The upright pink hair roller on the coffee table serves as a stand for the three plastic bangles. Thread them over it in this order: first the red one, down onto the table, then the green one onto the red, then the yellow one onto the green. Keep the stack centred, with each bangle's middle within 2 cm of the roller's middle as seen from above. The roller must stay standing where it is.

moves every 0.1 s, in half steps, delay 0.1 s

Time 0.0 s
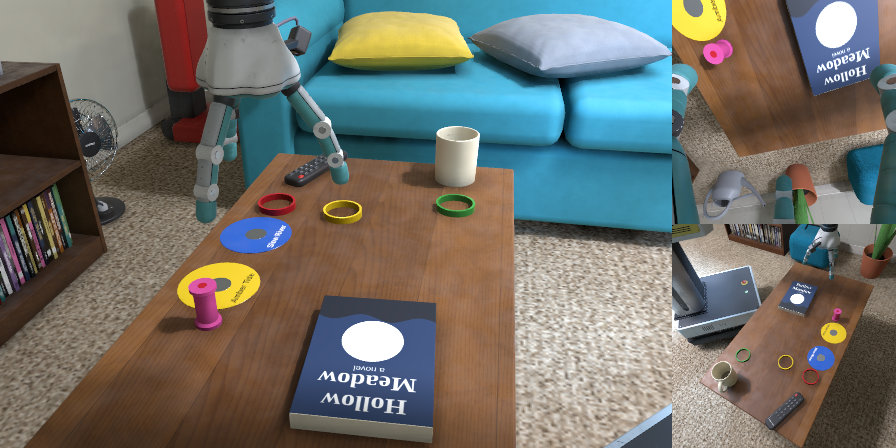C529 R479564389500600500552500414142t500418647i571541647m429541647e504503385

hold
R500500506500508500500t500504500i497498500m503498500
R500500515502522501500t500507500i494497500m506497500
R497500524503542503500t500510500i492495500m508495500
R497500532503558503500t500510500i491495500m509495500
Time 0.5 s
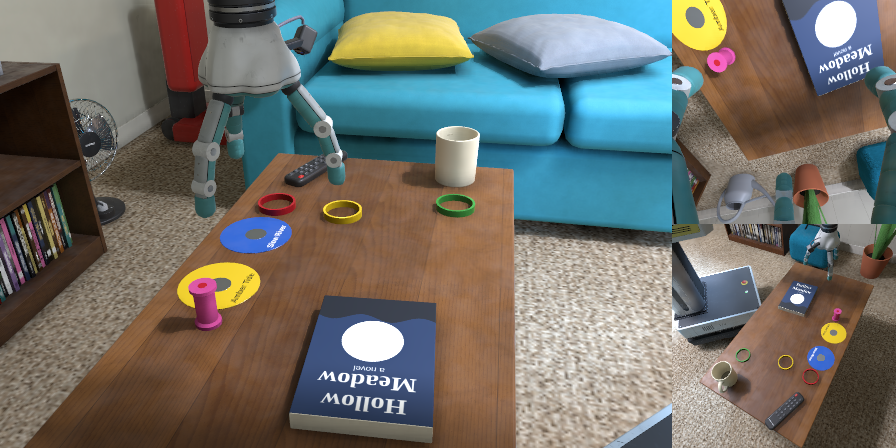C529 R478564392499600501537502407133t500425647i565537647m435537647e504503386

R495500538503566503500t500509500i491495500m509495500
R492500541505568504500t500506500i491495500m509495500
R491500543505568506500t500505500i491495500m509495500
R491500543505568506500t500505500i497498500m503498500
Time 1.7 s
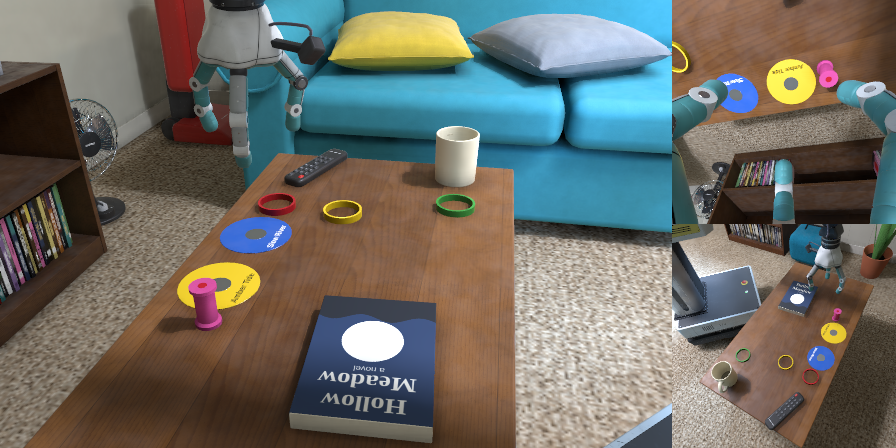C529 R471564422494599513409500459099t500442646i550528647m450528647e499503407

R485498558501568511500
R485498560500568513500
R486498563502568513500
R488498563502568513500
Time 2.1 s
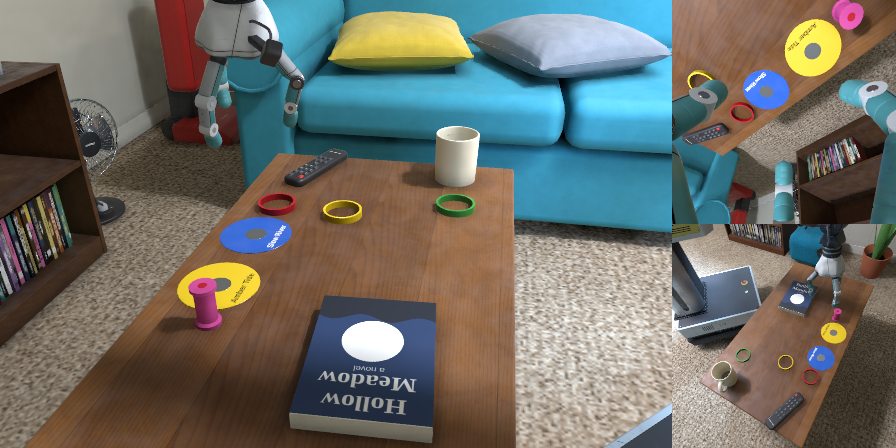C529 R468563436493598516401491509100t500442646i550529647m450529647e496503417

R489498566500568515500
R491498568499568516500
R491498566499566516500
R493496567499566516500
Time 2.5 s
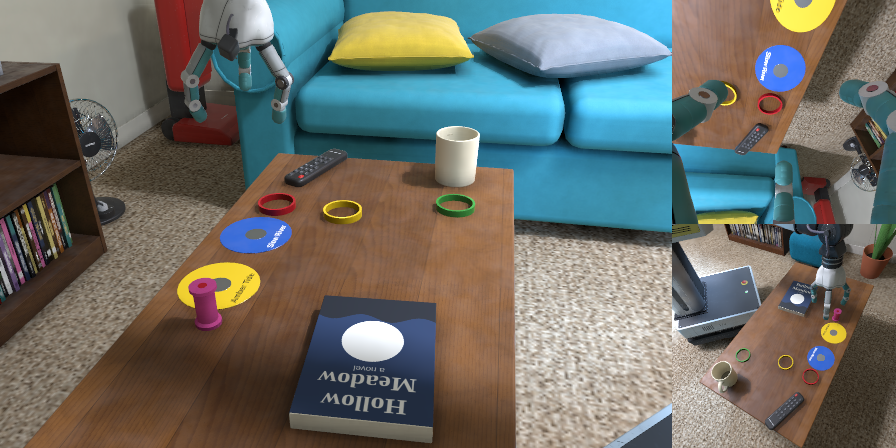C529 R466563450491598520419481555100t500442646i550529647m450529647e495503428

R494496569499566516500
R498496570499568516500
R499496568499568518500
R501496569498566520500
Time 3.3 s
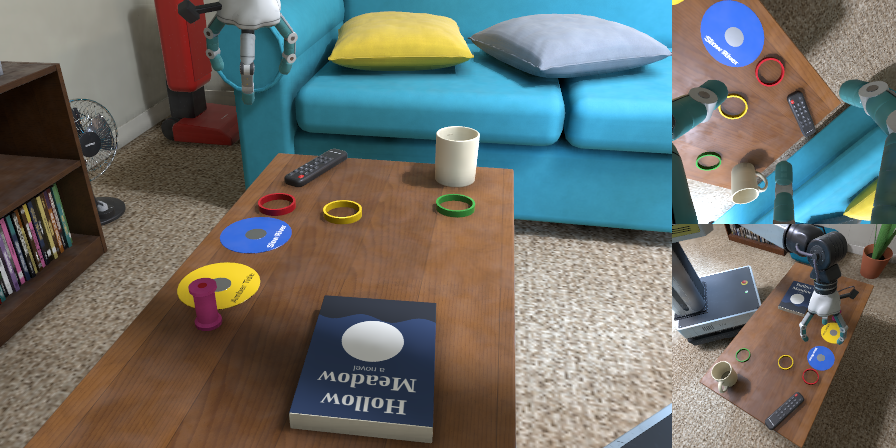C529 R466561480488595527509473596100t500442646i550529647m450529647e495503450

R508496565498564522500
R510496559498560522500
R509496548497550518500
R506498535499536512500
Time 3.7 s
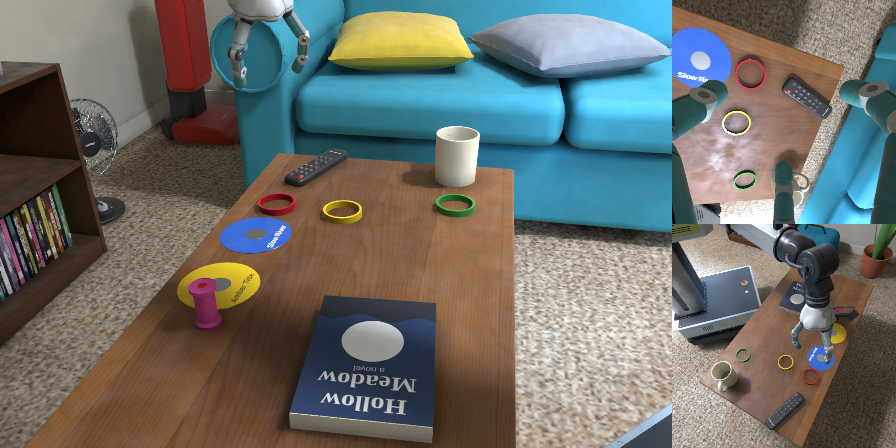C529 R468560493486594531552481583100t500442646i550529647m450529647e498503460

R505498520500522508500
hold
hold
hold
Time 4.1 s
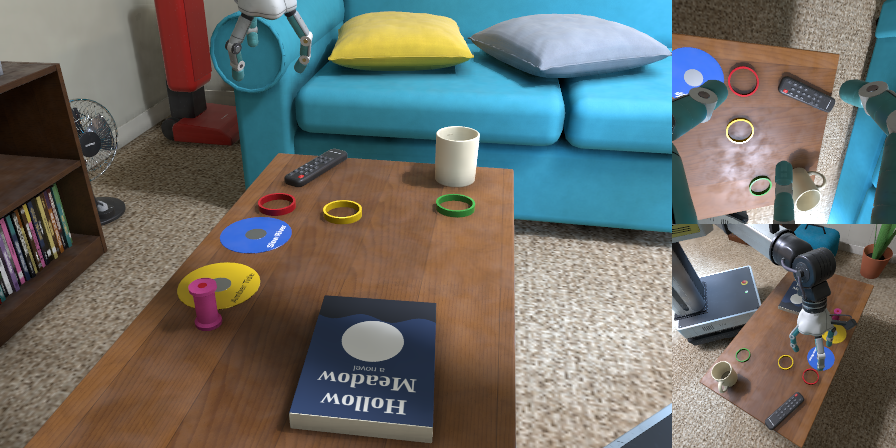C529 R468560495486594532561483578100t500442646i550529647m450529647e498503462

R500500500
hold
R500506500e498506501
R500516500e498516501
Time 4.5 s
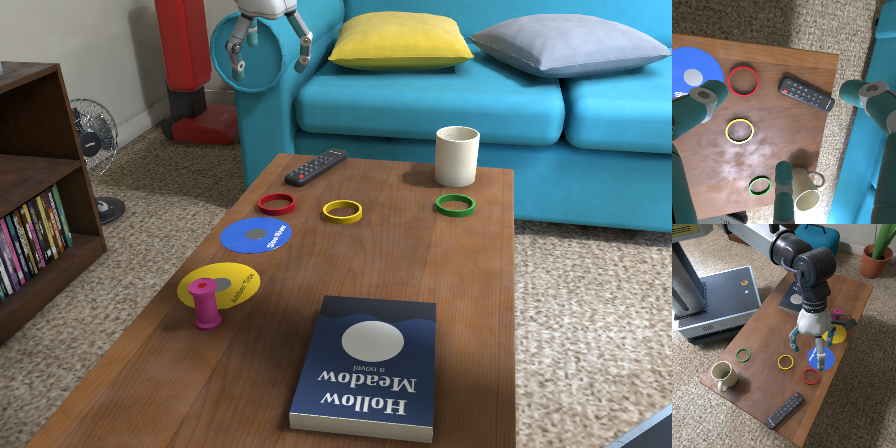C529 R468561495486594532560483578100t500442646i550529647m450529647e498503462

R500528500e498528501
R500538500e498538501
R500546500e497542503
R500554500e496546505
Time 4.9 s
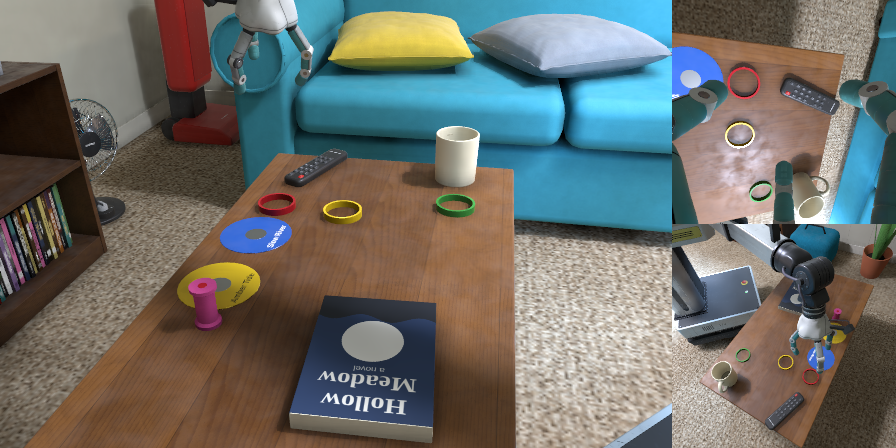C529 R468568495486594532560483578100t500442646i550529647m450529647e498511462

R500560500e496544507
R500556500e496544505
R500556500e498544501
R500554500e498544501
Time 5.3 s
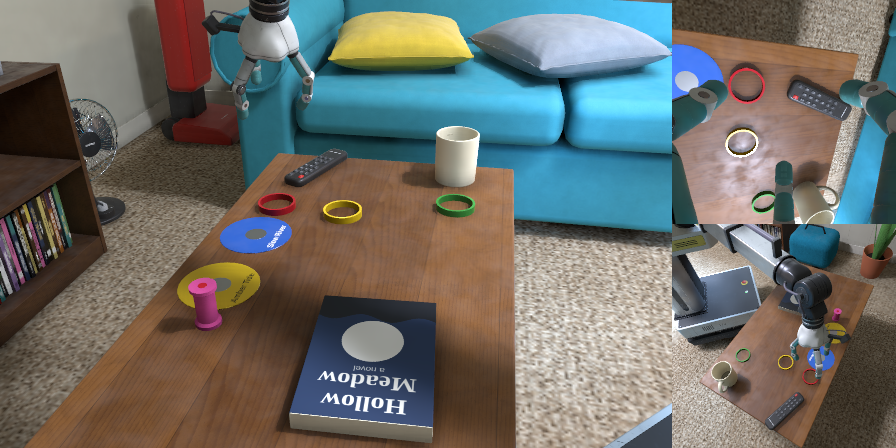C529 R468579495486594531560483578100t500442646i550529647m450529647e498521462

R500554500e498544501
R500556500e498544501
R500556500e498544501
R500556500e498544501
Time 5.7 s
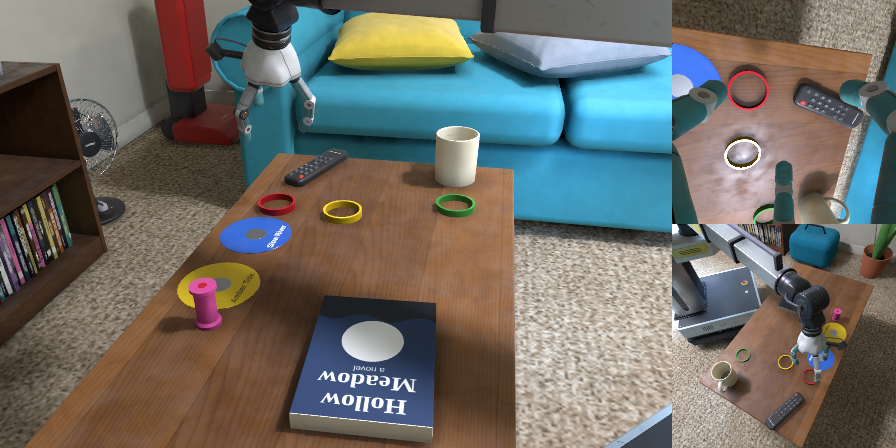C529 R468589495486594531560483578100t500442646i550529647m450529647e498531463

R500556500e498544501
R500554500e498544501
R500554500e498544499
R501556498e498544501
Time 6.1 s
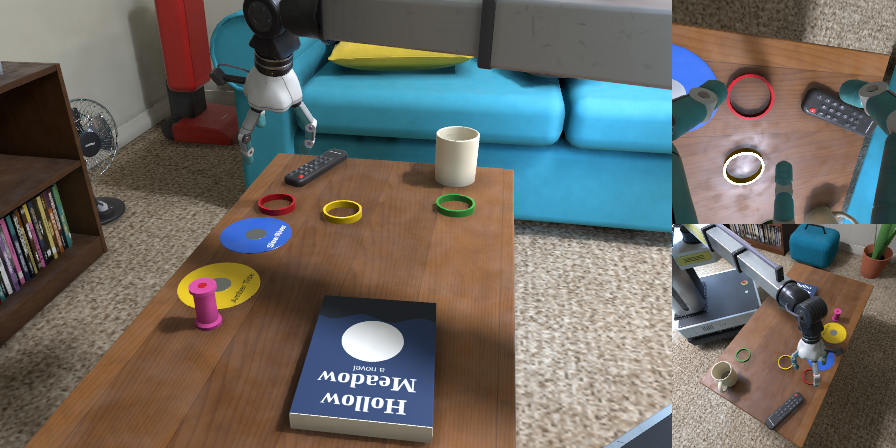C529 R468598495486594531560483578100t500442646i550529647m450529647e498541462

R501556498e498544501
R500556500e498544501
R500554500e498544501
R500546500e501544498
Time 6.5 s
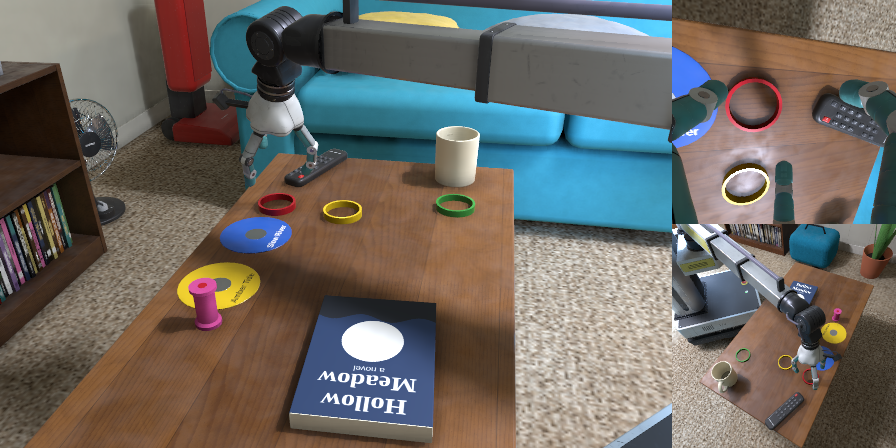C529 R468609495486594531560483578100t500442646i550529647m450529647e498551462

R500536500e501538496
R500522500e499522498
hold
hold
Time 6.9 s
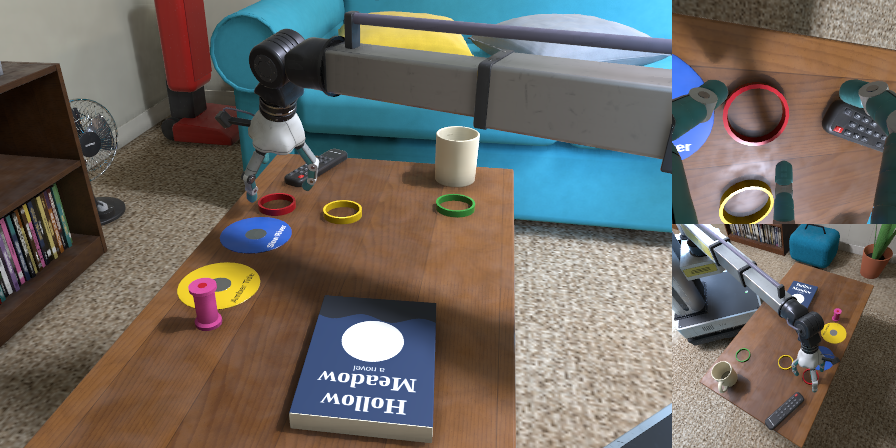C529 R468614495486594532560483578100t500442646i550529647m450529647e498556462

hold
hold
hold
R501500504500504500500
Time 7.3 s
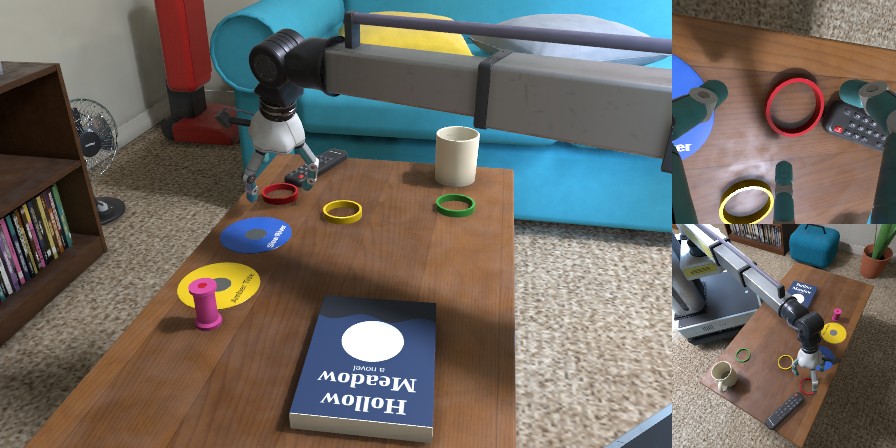C529 R468614495486594532560483578100t500442646i550529647m450529647e498556462

R500500527498528499500
R502502551498554499500
R503500559501562498500
R504498551502554499500
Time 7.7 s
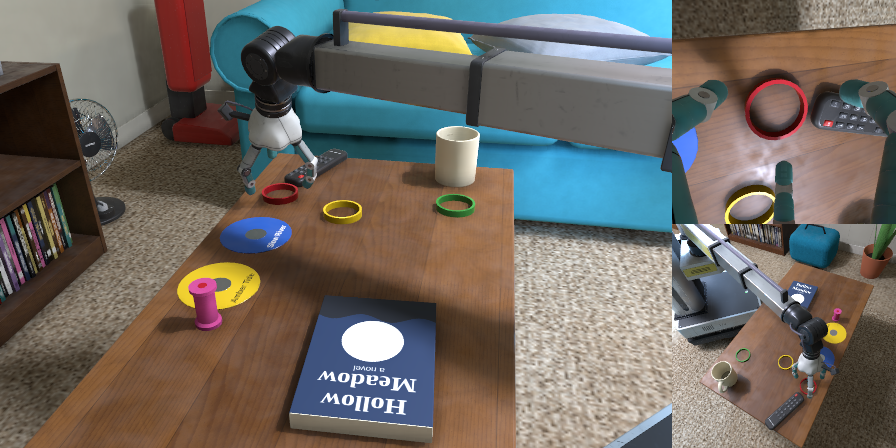C529 R469614504497594534581483556100t500442646i550529647m450529647e492556469

R504498530502532499500
R501498511500512500500
hold
R500500500
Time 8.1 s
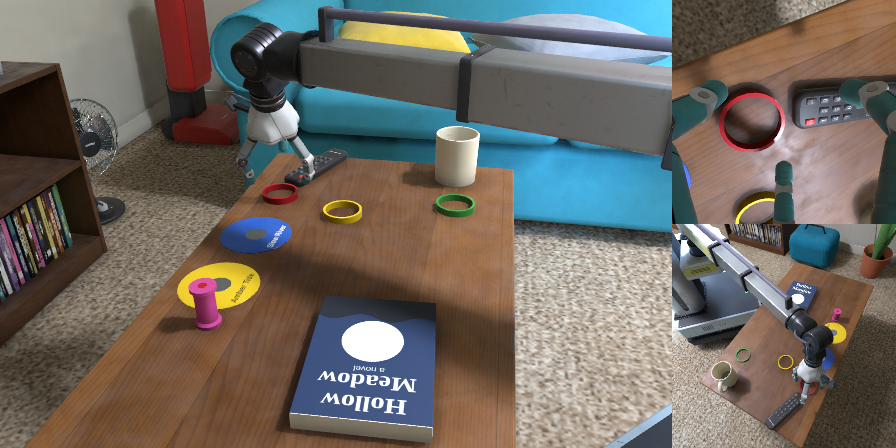C529 R470614508502594535589483543100t500442646i550529647m450529647e489556472

hold
R500510500e501512498
R500526500e501526498
R500536500e501538498
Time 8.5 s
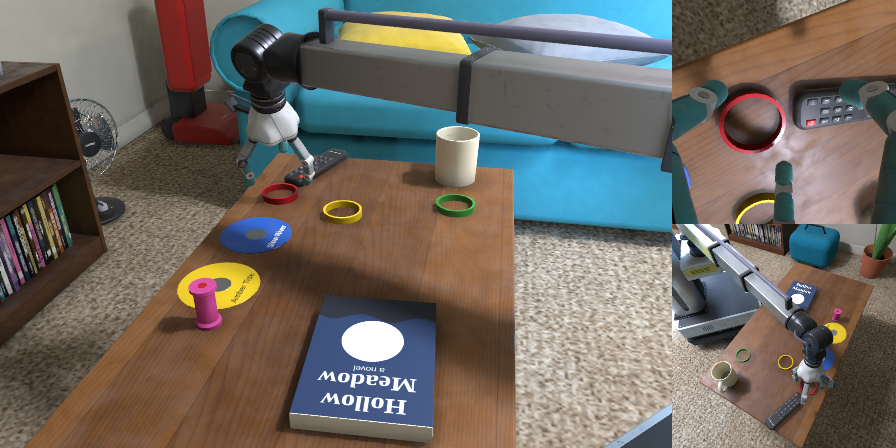C529 R470616508502594535589483543100t500442646i550529647m450529647e490558472

R500534500e501534498
R500520500e501520498
hold
hold
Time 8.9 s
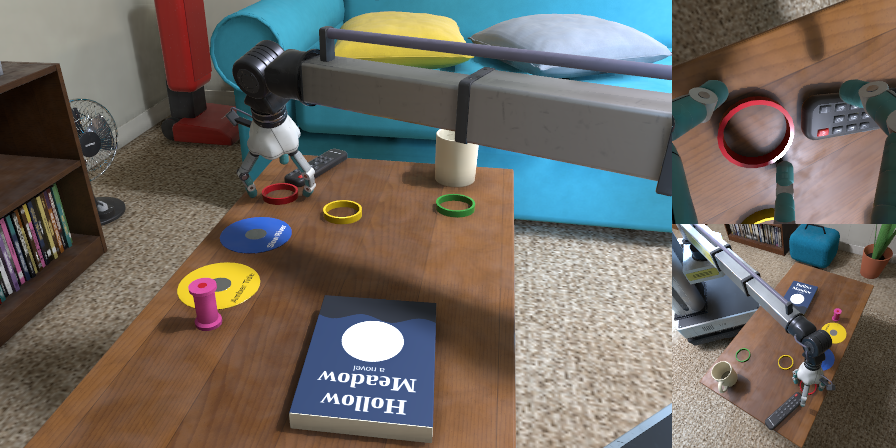C529 R470620508502594534589483543100t500442646i550529647m451530646e489563472

Rt500500501
hold
Rt500502501m500497501
Rt500506501i497498500m504496501
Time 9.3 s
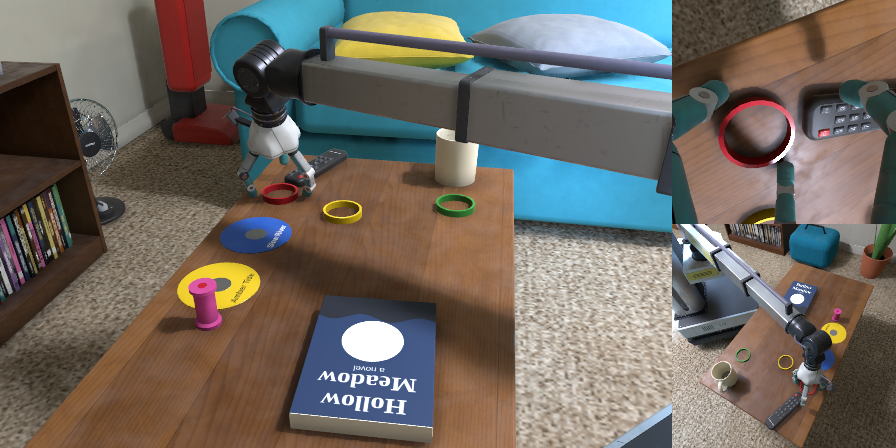C529 R470620508501594534589484543099t500442646i550529647m451530646e489563473

Rt500509501i494496500m507494501
Rt500512500i491495500m510492501
Ri491495500
Ri496498500m503495500
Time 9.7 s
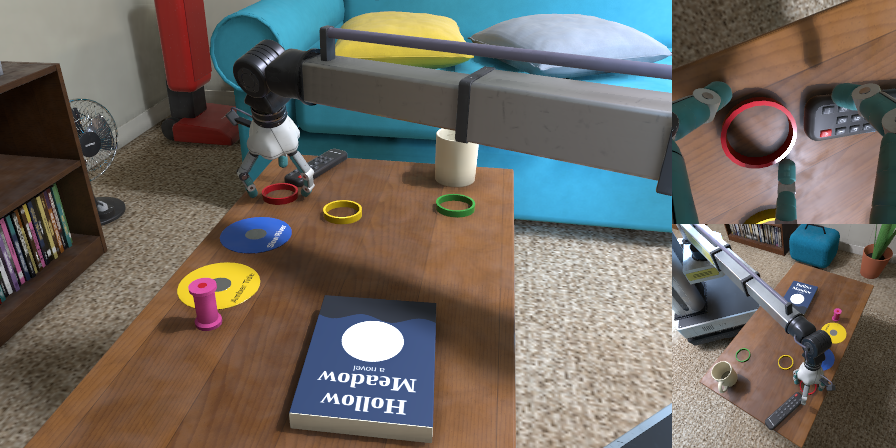C529 R469621507501594533589484543084t500449646i542524647m457528646e490563472

Rt500504500i496498500m503495500
Rt500504500m503495500
hold
Rt500502500i497498499
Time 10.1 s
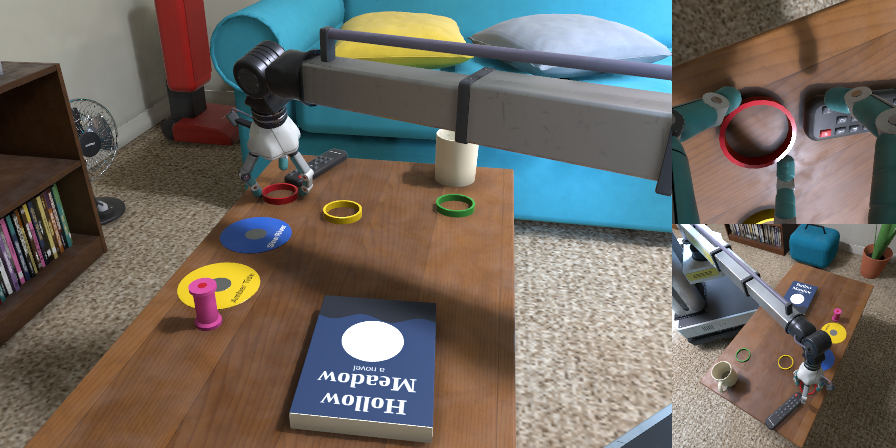C529 R470621508501594534589483543076t500454646i539522647m460525646e490563472

R501498502502500499500t500505500i494497499m505496500
hold
Rt500505500i496497500
Rm503496500
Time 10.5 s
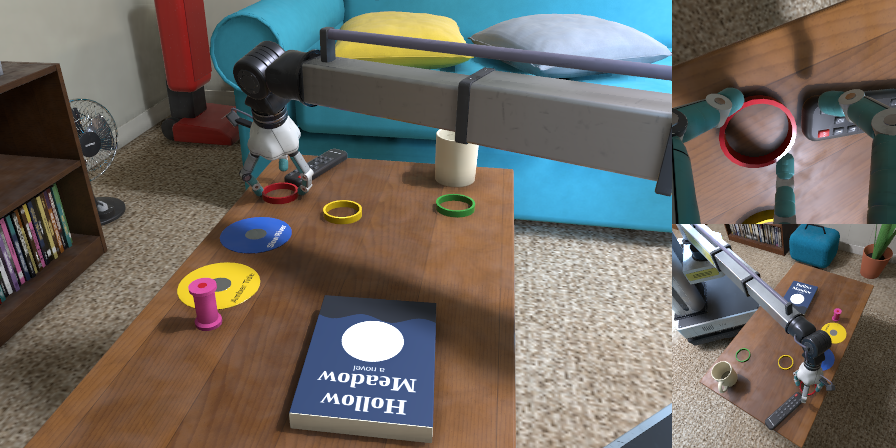C529 R470621508501594535589483543070t500455646i534520646m462524646e490563472

Ri499500500m502496500
Rt500503500i501501500m501496500
Rt500502500m501497500
hold
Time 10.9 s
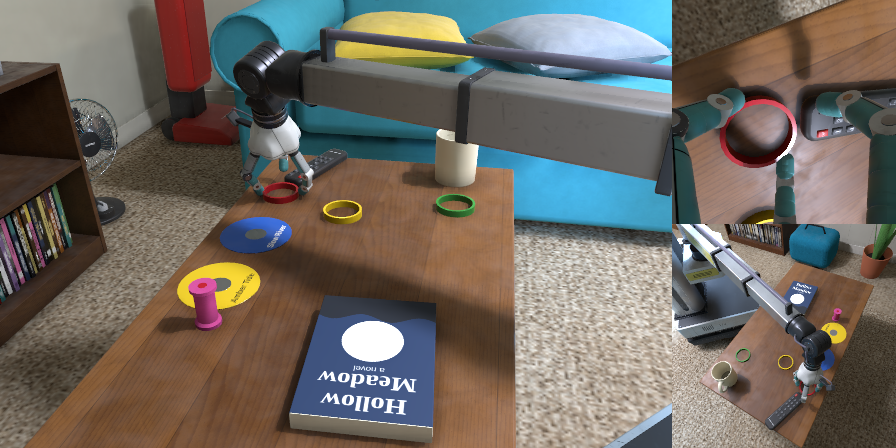C529 R470621508502594535589482543070t500455647i533519646m461524647e490563472

Ri502501501
R499500498t500501500m501498500
hold
Ri501500500
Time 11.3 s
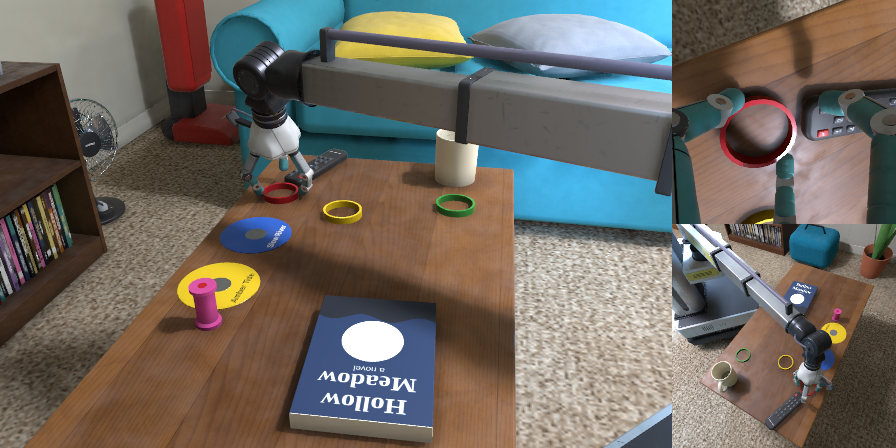C529 R470621508502594535589482543072t500455647i535520647m461524647e490563472

hold
R500498500
R500488500e500488500
R500472500e500472500
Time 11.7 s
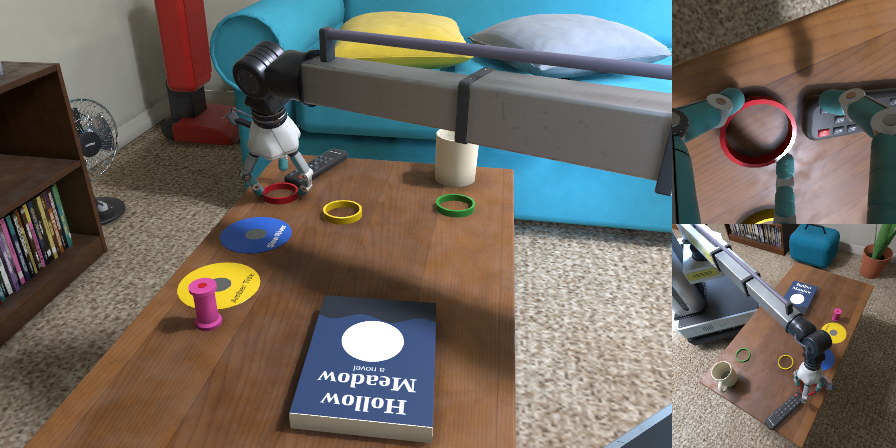C529 R470620508502594535589482543072t500455647i536520647m461524647e490562472

R500456500e499460498
R500444500e499454496
R500442500e500454494
R500444500e499456496
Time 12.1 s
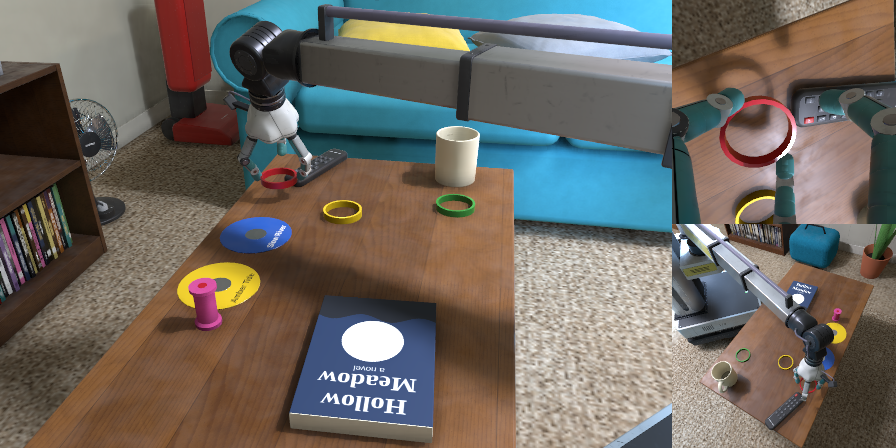C529 R470610508502593536588482543072t500455647i536520647m461524647e489553471

R500448500e500456500
R500456500e500456506
R500474500e500472506
hold
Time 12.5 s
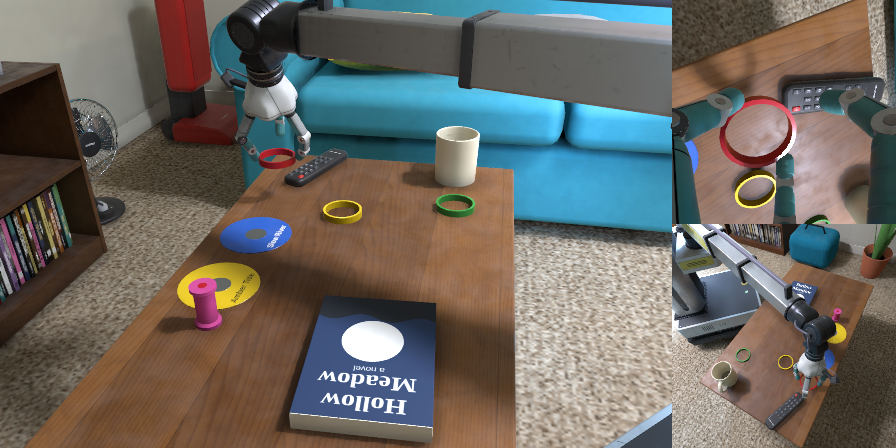C529 R470601508502594535589482543072t500455647i536520647m461524647e489544472

hold
R497500480500498500500
R492500456500494500500
R487500430500490500500
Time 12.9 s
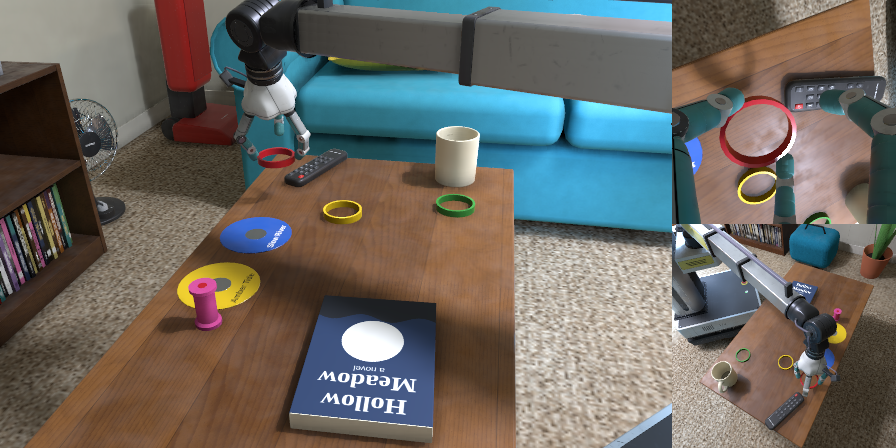C529 R469602503501594535588482545072t500455647i536520647m461524647e489544468

R482500411498488499500
R481500401498488499500
R482500399500488500500
R483500401500488500500
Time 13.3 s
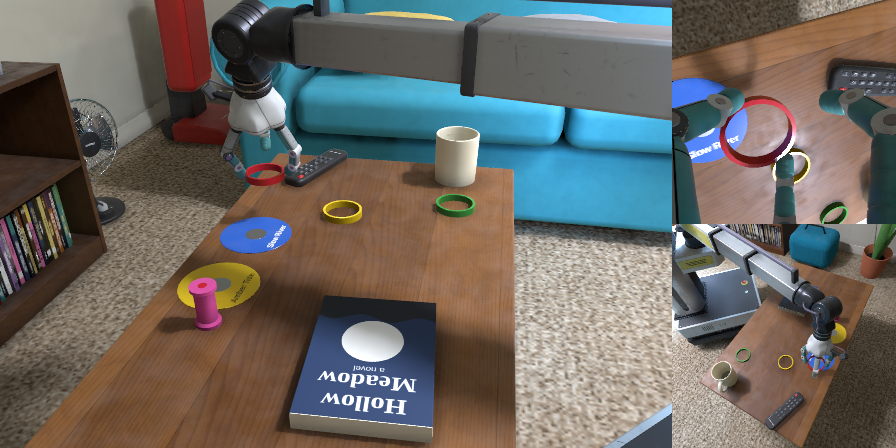C529 R465602483498594534583482553072t500455647i536520647m461524647e488544450

R483500401498486499500
R481500401498486499500
R481500401498488501500
R481500401498488501500
